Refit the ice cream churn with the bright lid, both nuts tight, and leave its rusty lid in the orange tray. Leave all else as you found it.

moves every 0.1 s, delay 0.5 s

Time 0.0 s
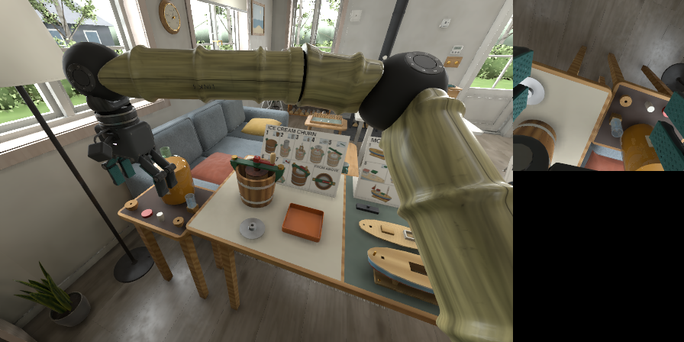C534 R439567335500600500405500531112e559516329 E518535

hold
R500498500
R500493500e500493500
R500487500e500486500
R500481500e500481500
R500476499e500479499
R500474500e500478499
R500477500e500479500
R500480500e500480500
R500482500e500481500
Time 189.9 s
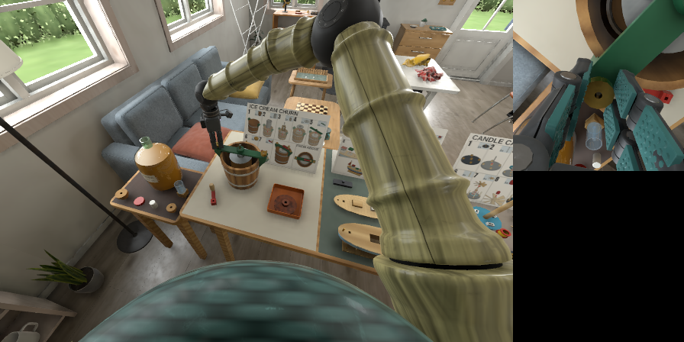C549 R458639415500600500519500402024e542522353 E501549

R500500500500499500500
R500500500500483500500
R500500500500461500500
R500500500500448500500e515514507
R500500500500445500500
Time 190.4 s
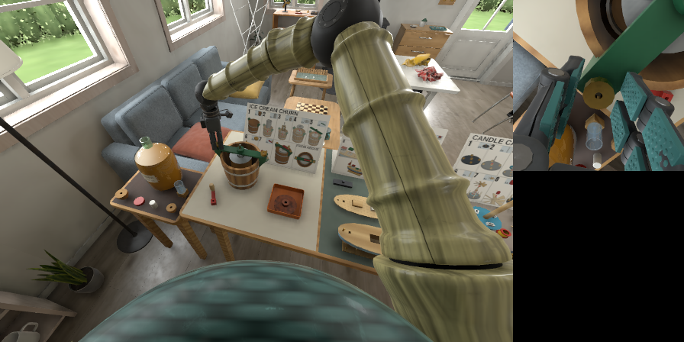C549 R458639415500600500519500402038e542522353 E501549

R499500499500445500500
R500500500500445500500
R500500500500446501500
R500500500500447501500
R500500499500447500500
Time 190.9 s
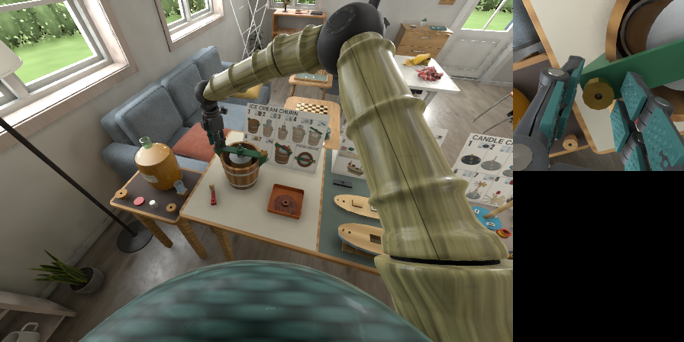C549 R458639415500600500570500429038e546526355 E501549

R499500500500448500500
R500500500500448500500e506511503
R500500500500448500500
R500500499500447500500
R499500500500447500500
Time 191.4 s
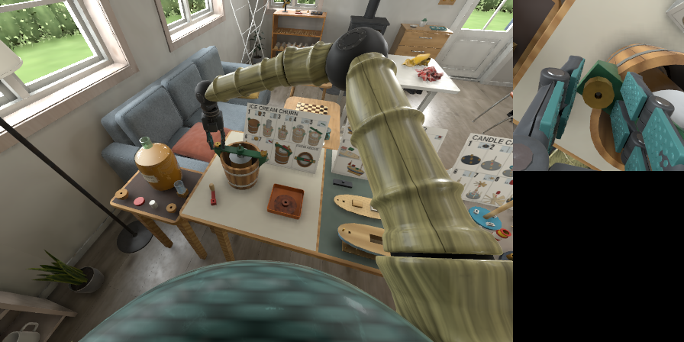C549 R458639415500600500595500532038e555537360 E501549

R500500501500448500500
R500500500500448500500
R499499499500448500500
R500500499500447500500
R500501500500447500500
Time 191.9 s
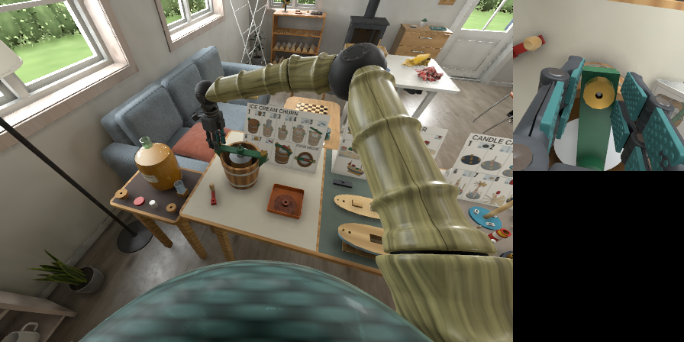C549 R458639415500600500526500597038e559544362 E501549

R500500500500448500500
R500500500500448500500
R500500500500448500500e504514502
R500499500500447500500
R500500500500447500500
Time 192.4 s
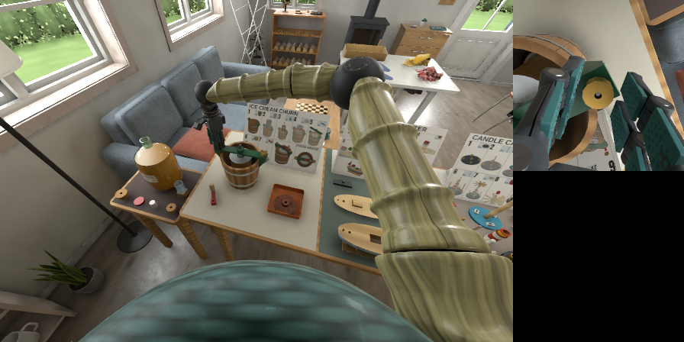C549 R458639415500600500434500575038e561550363 E501549

R499500499500449500500
R499500499500466500500
R499500500500486500500
R500500500
hold
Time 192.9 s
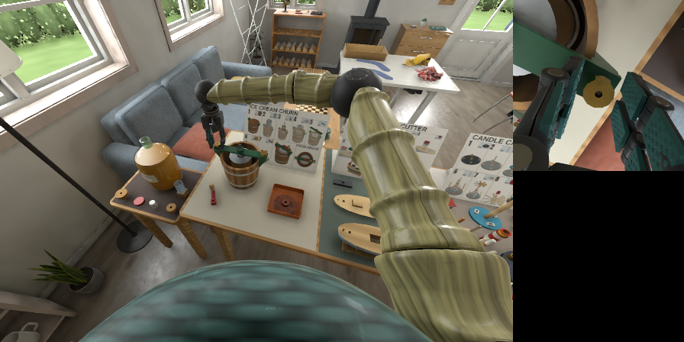C549 R458639415500600500401500486038e563556363 E501549

R500500500500500500462
hold
hold
hold
R500500499500502500500
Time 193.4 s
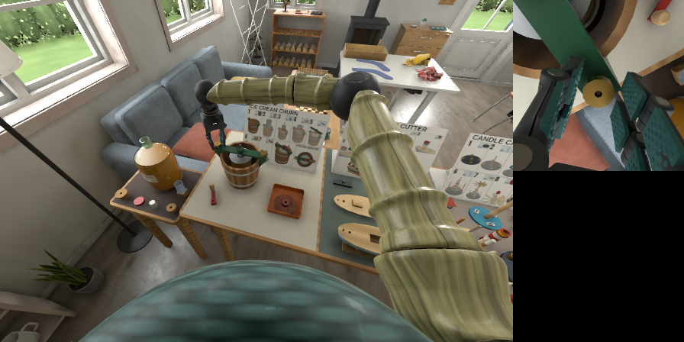C549 R458639415500600500410500456038e564558364 E501549

R500500499500517500500e498491499
R500500499500537500500
R500500499500548500500
R500500499500550500500
R499500499500551500500
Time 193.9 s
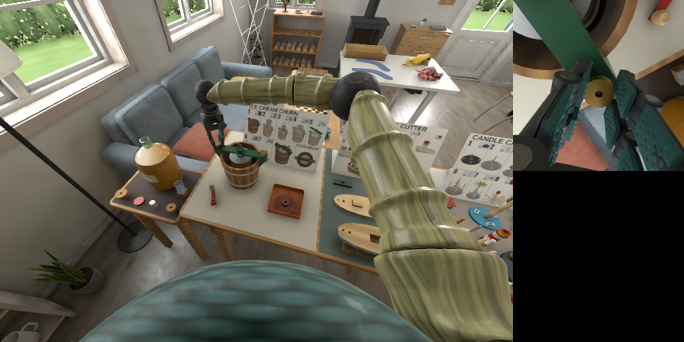C549 R458639415500600500410500457024e564558364 E501549

R499500499500551500500
R499500499500551500500
R499500500500552500500
R499500500500553500500
R499500500500553500500
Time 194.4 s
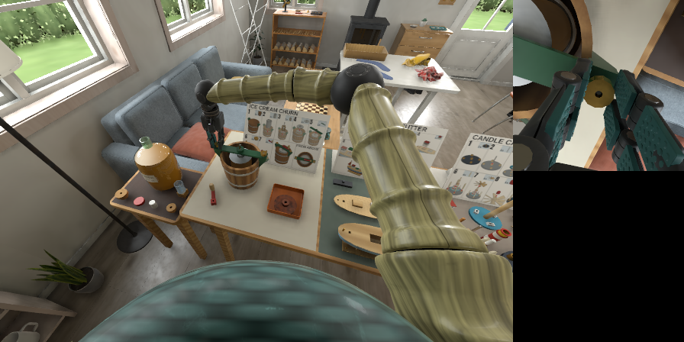C549 R458639415500600500407500538024e562552363 E501549

R499500500500553500500
R499500500500553500500e493486497
R499500500500553500500
R499500500500553500500
R499500500500553500500
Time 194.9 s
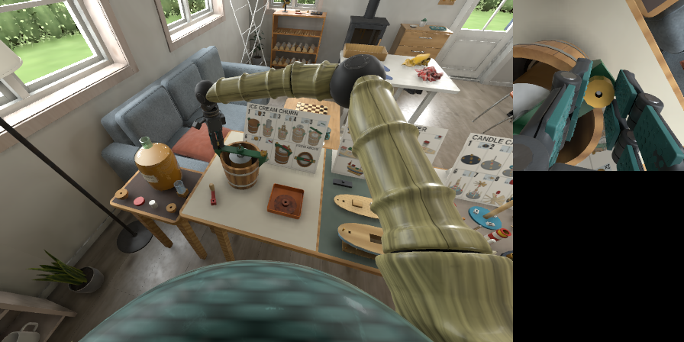C549 R458639415500600500480500598024e560547362 E501549

R499500500500553500500
R499500501500553500500
R499501501500553500500e489483495
R499501501500553500500
R500501501500553500500
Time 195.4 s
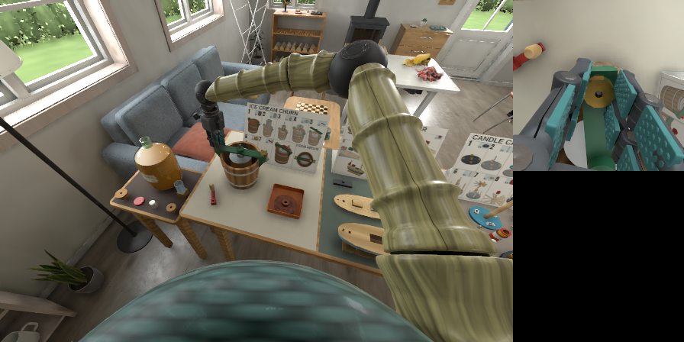C549 R458639415500600500571500570024e557540361 E501549

R500501501501553500500
R500501501501554500500
R500501501500555500500
R500501501500555499500
R500501500500556499500e479481490
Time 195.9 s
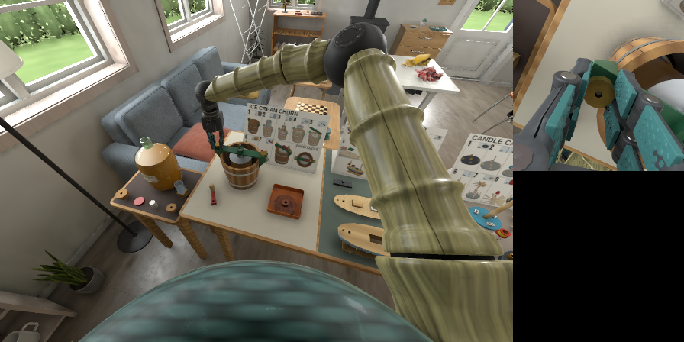C549 R458639415500600499598500479024e551532358 E501549

R500501500500544499500
R500501500500521499500
hold
hold
R501501500500499500514
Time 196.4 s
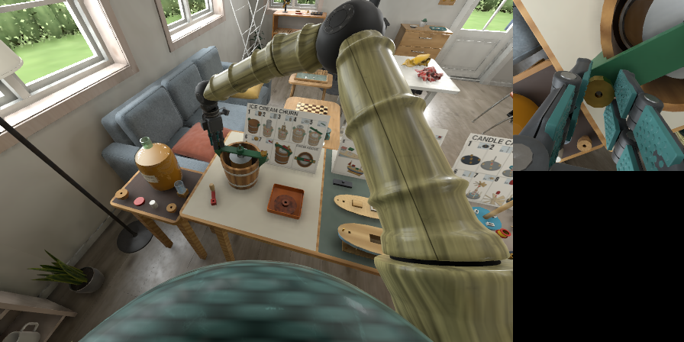C549 R458639415499600500532500405024e543523354 E501549

hold
hold
hold
R499499500500496500500
R499499500500477500500
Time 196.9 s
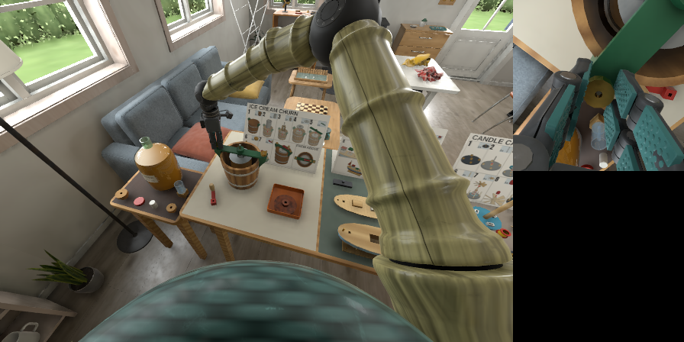C549 R458639415500600500513500401025e541521353 E501549

R500500500500457500500
R501500500500447500500
R500500500500445500500
R499500499500445500500e513515506
R499500500500445500500
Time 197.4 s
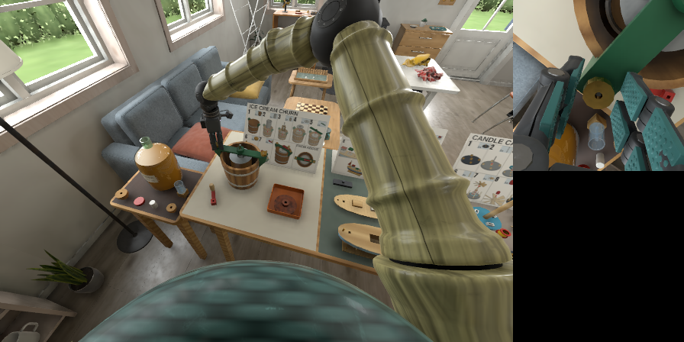C549 R458639415500600500528500404038e543522354 E501549

R500500500500445500500
R501500500500447500500
R500500500500448500500
R499500500500448500500
R500500500500447500500
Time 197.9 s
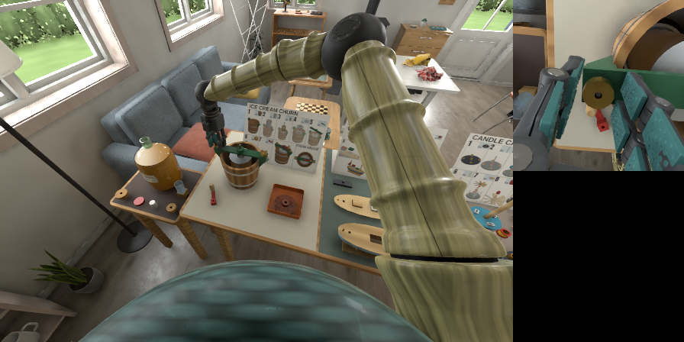C549 R458639415500600500596500473038e551531358 E501549

R500500500500447501500
R500500499500448500500
R500500500500448500500
R499500499500448500500
R500500500500447500500e504509502
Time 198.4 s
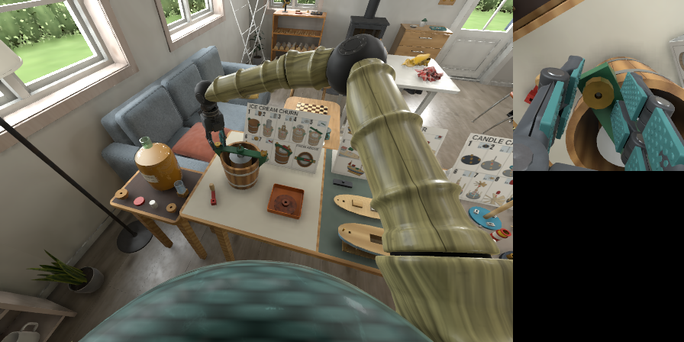C549 R458639415500600500575500566038e557540361 E501549

R500500500500447500500
R499500499500448500500
R499500499500448500500
R500500500500447500500
R500500500500447500500
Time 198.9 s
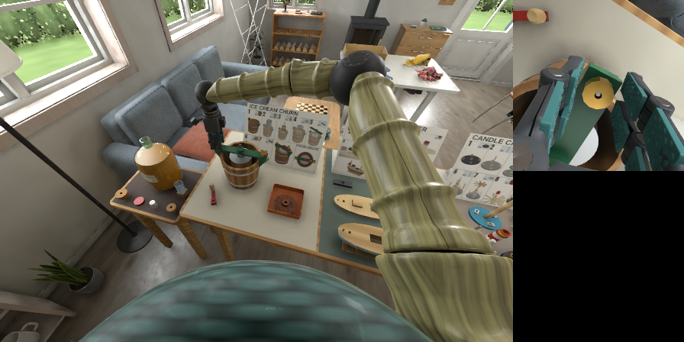C549 R458639415500600500486500599038e560547362 E501549

R500500500500448500500e505516502
R500499500500448500500
R500501500500448500500
R500500500501452500500
R499500499501471500500
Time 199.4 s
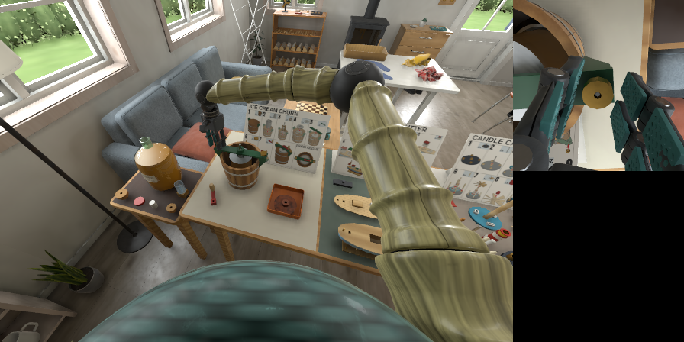C549 R458639415500600500410500543038e562553363 E501549

hold
R500500500
hold
R500500500500500500462
hold
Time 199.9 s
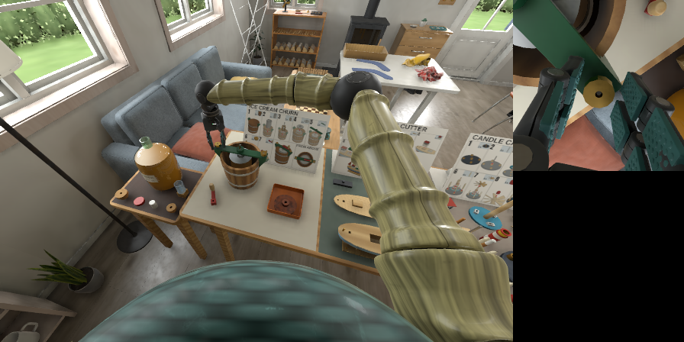C549 R458639415500600500408500462038e564558364 E501549

hold
hold
R499500500500505500500
R500500500500524500500e496489499
R500500500500542500500
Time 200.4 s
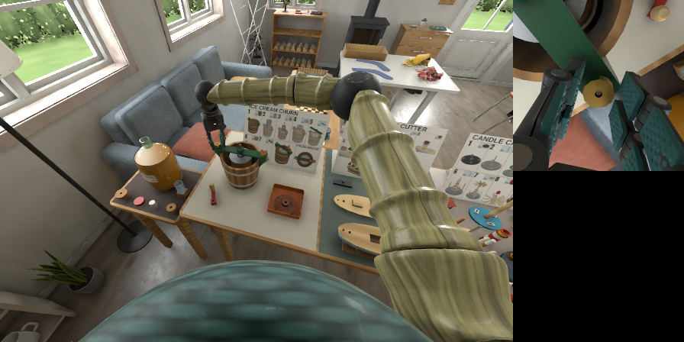C549 R458639415500600500408500461025e564558364 E501549

R500500500500549500500
R500500500500550500500
R500500500500551500500
R500500500500551500500
R500500500500551500500
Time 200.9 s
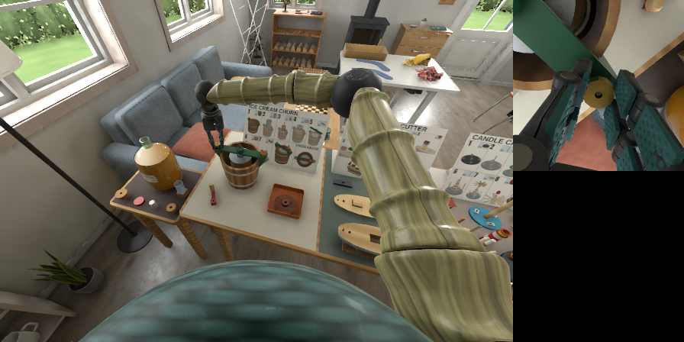C549 R458639415500600500400500493024e563554363 E501549

R500500500500552500500
R500500500500553500500
R500500500500553500500
R500500500500553500500
R500500500500553500500e493485497
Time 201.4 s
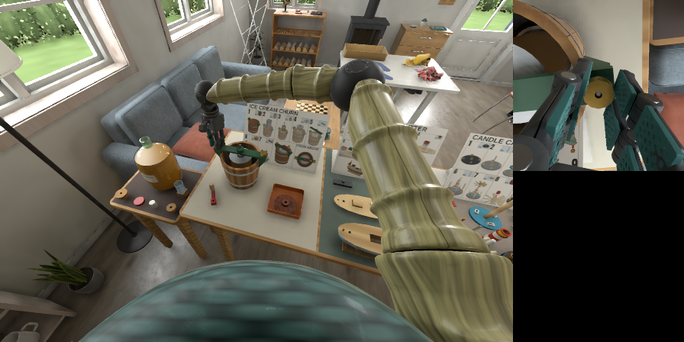C549 R458639415500600500436500577024e561549363 E501549

R500500500500553500500
R500500500500554500500
R500500500500553500500
R500500500500553500500
R500500500500553500500
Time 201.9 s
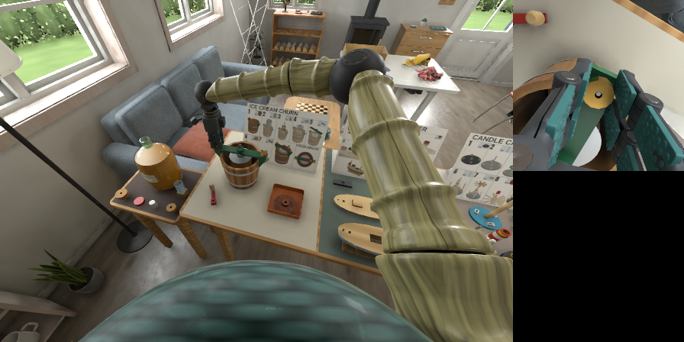C549 R458639415500600500530500596024e558543361 E501549

R500500500500553500500
R500500500500553500500e488482494
R500501500500554500500
R500501500500556500500
R500501500500556500500
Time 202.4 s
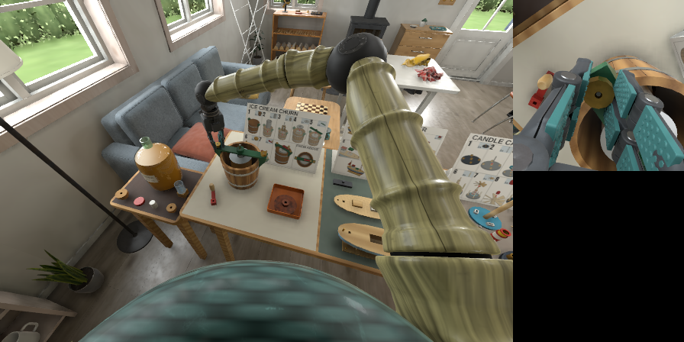C549 R458639415500600500596500527024e554536360 E501549

R500501500500556499500
R500501500500556499500
R500501500500553499500
R500501500500534499500
R500501500500513499500
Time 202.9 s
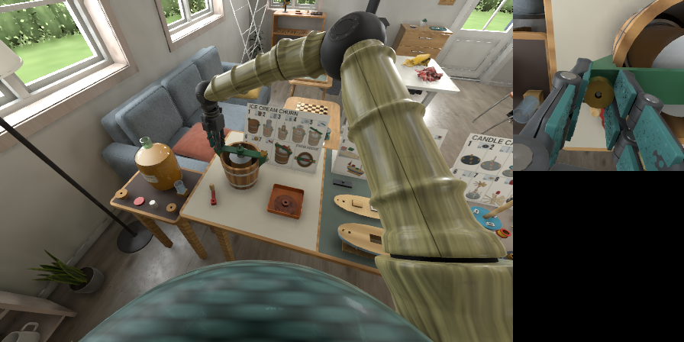C549 R458639416500600500573500432024e547527356 E501549

hold
hold
R500501500500500500514
hold
hold
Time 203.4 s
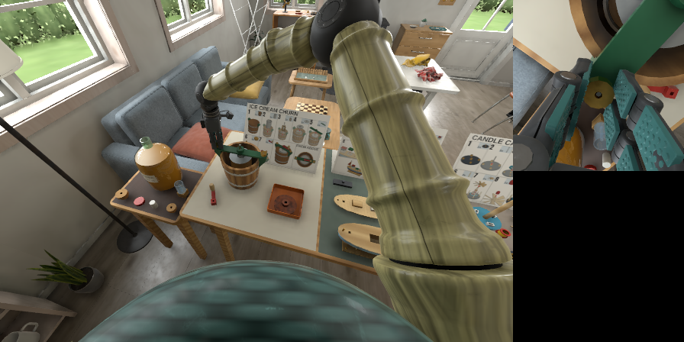C549 R458639415500600500509500400024e541521353 E501549

R500499500
R500499499500497499500
R500499500500479500500
R499500500500459500500e512511506
R500500500500449500500
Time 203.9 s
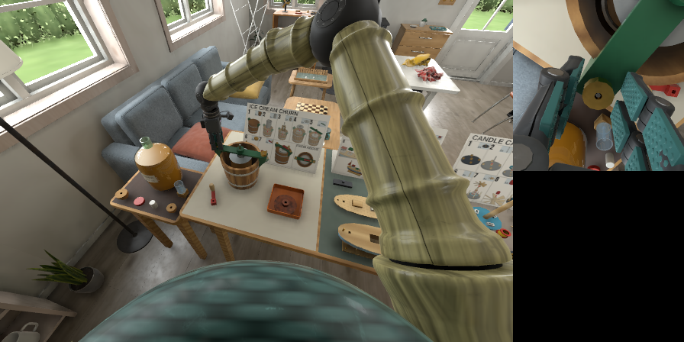C549 R458640415500600500508500400038e541521353 E501549

R500500500500447500500
R500500500500446500500
R500500500500446500500
R500500500500446500500
R500500500500446500500
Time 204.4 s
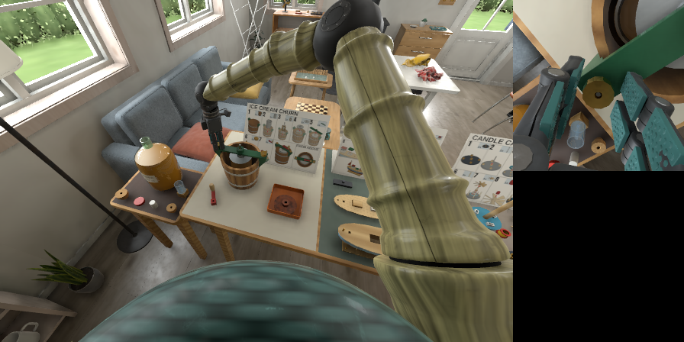C549 R458639415500600500556500417038e545525355 E501549

R500500499500447500500e510513504
R500500499500447500500
R499500500500447500500
R500500500500446500500
R500500500500446500500
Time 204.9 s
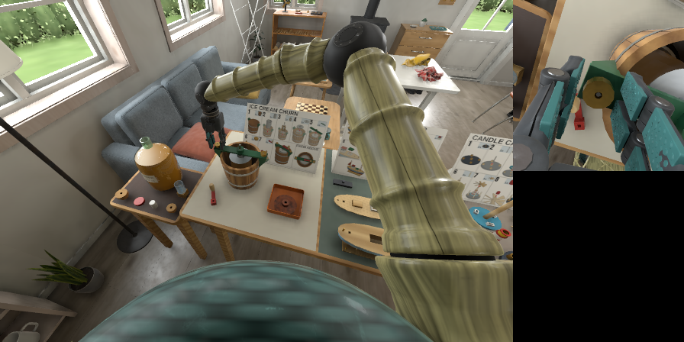C549 R458639415500600500600500503038e553535359 E501549

R500500499500447500500
R500500500500448500500
R500500500500449500500
R499500500500449500500
R499500499500448500500
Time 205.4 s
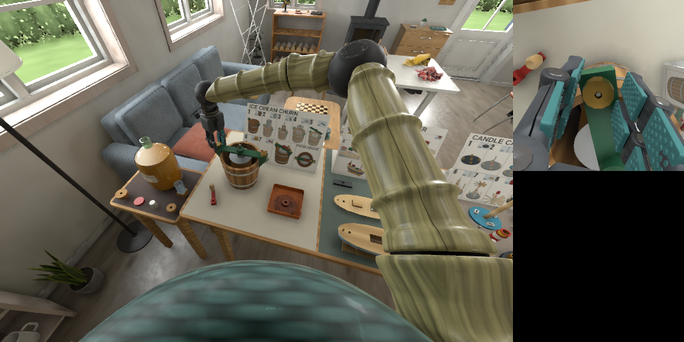C549 R458639415500600500551500586038e558542361 E501549

R499500500500448500500
R500500500500449500500
R501500500500450500500
R500500500500449500500
R499500500500449500500
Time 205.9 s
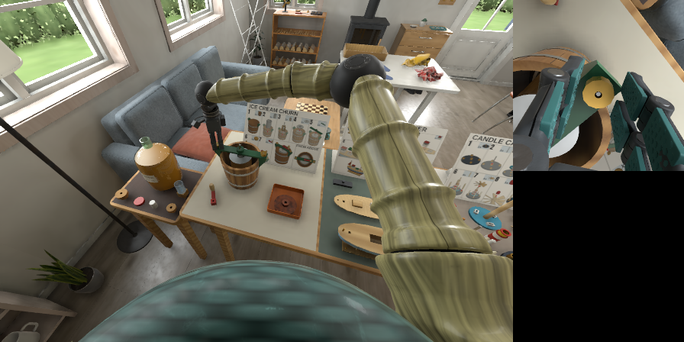C549 R458639415500600500457500590038e561549363 E501549

R500501499500449499500
R500500500500449500500
R499499500500449500500
R500500500501457500500
R500500499501477500500
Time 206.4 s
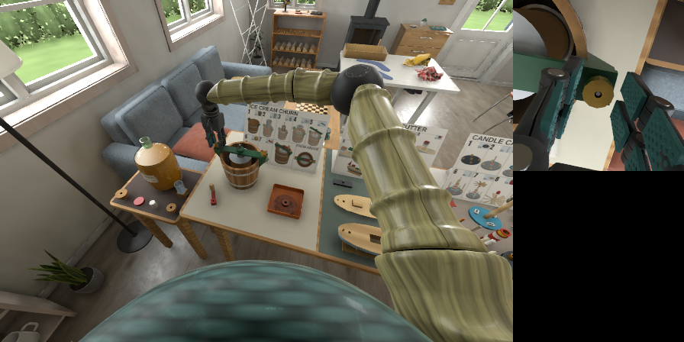C549 R458639415500600500402500517038e563555363 E501549

R500500499500493500500
hold
hold
R500500500500501500462
hold
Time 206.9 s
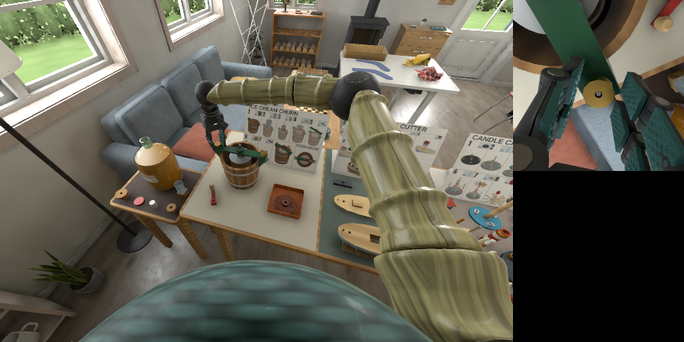C549 R458639415500600500418500443038e564558364 E501549

R500500500500500500500
hold
R500500500500508500500e496489499
R500500500500528500500
R500500500500545500500
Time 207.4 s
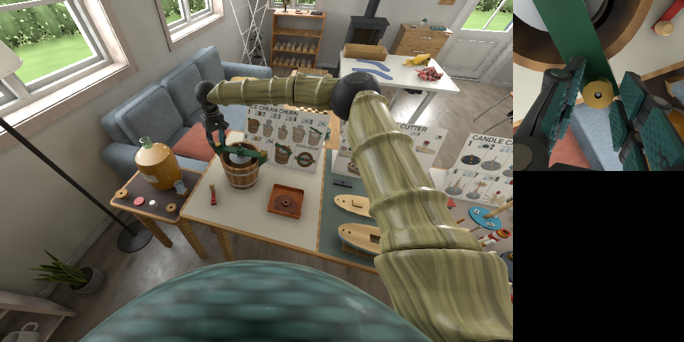C549 R458639415500600500418500443025e564558364 E501549

R500500500500552500500
R500500500500553500500
R500500500500552500500
R500500500500552500500e494486498
R500500500500553500500
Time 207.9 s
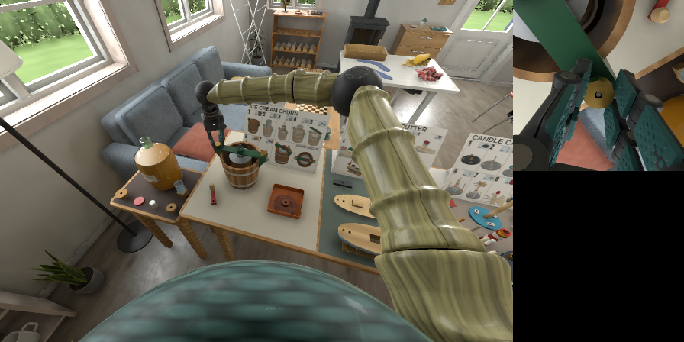C549 R458639415500600500403500477024e563554363 E501549

R500500500500553500500
R500500500500552500500
R500500500500552500500
R500500500500553500500
R500500500500552500500
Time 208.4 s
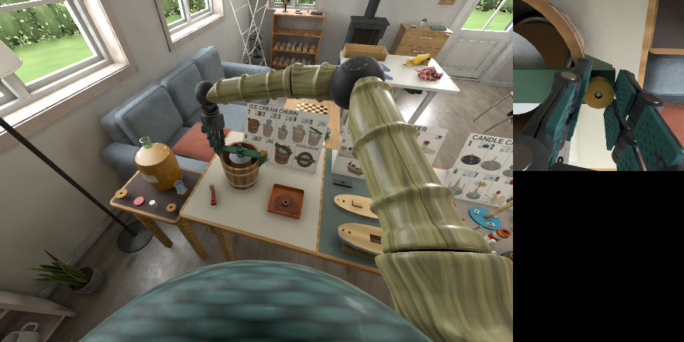C549 R458639415500600500427500568024e560547362 E501549

R500500500500552500500
R500500500500552500500
R500500500500553500500e490483495
R500500500500553500500
R500500500500553500500
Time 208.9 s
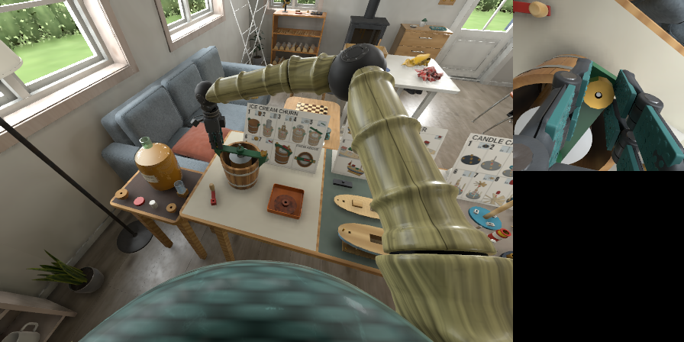C549 R458639415500600500507500600024e558543361 E501549

R500500500500553500500
R500500500500554500500
R500500500500555500500
R500501500500555500500e483481492
R500501500500555500500
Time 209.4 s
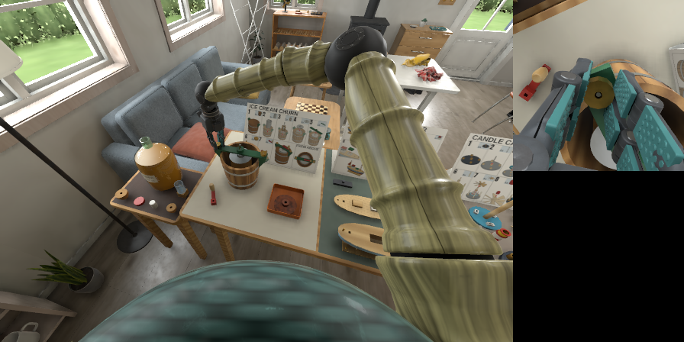C549 R458639415500600500592500540024e552534359 E501549

R500501500500556500500
R500501500500555499500
R500501500500555499500
R500502500500555499500e476484488
R500502500500543499500
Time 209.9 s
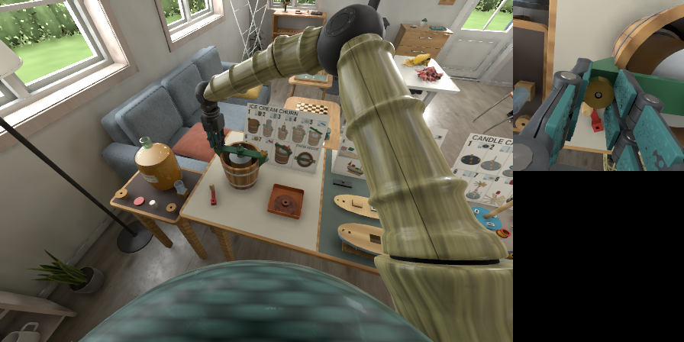C549 R458640416500600500582500443024e544525355 E501549

R500502500500522499500
hold
hold
R501501500500502500521
hold
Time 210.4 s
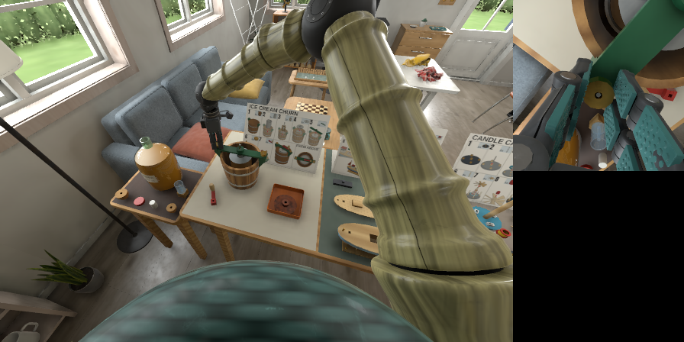C549 R458639416500600500501500400024e535516350 E501549

R500501500
hold
hold
hold
R500491500
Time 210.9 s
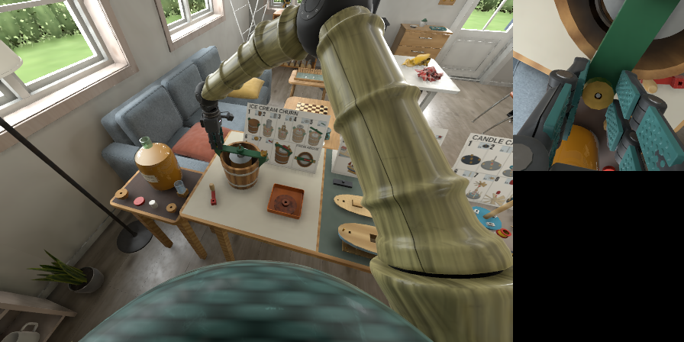C549 R458640415500600500495500400046e534516349 E501549

R500482498500497500500
R499478489500482500500
R497481479500465500500
R497488475500454500500
R497496474500448500500e521501504
R497501474499445500500e520506506
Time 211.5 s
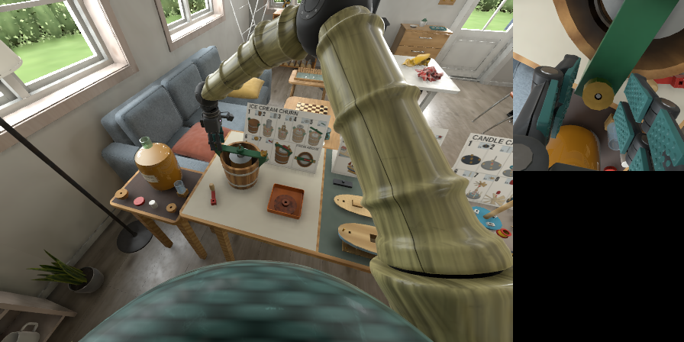C549 R458637415500600500495500400045e535514348 E501549

R496502474499444500500
R496503474500445500500
R497504475500445500500
R497506474499445500500
R497508476499445500500
